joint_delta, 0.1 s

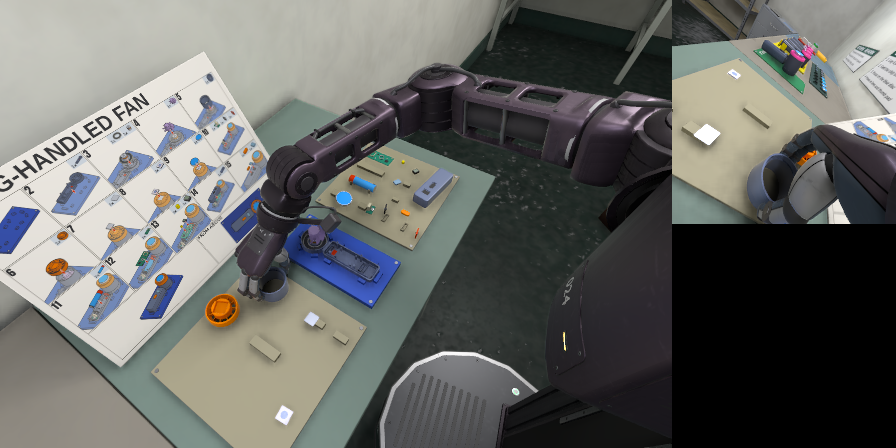R joints 76 28 -88 91 86 -49 -14, 509 29 29, 0 0 -100, 29 96 0, 46, tips 13 9 105, 20 67 105, 6 66 105, -8 34 51, -17 33 46. Torso joints 597. Base. Camera 278 238 561, 27 -55 -79, -91 -42 -2

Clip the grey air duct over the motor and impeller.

R504500502503502496503485t501520497i499490499m500490498r500500498l500500499 B500500500
